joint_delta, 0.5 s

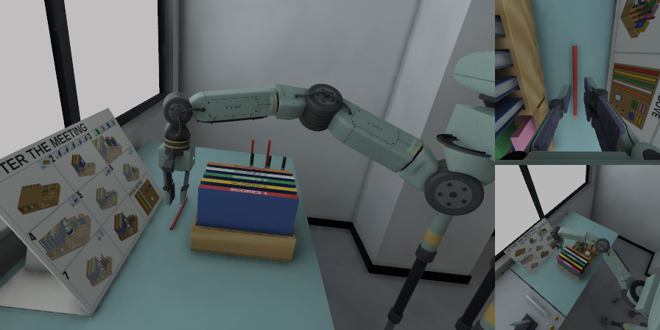R joints 27 112 -119 53 -55 83 -72, 895 -50 843, 0 0 -100, 100 -1 0, 22. Torso joints 575. Base. Camera 707 630 1269, 1 -91 -41, -99 -5 10

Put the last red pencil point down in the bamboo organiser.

R507488496530491473517500 B500500500
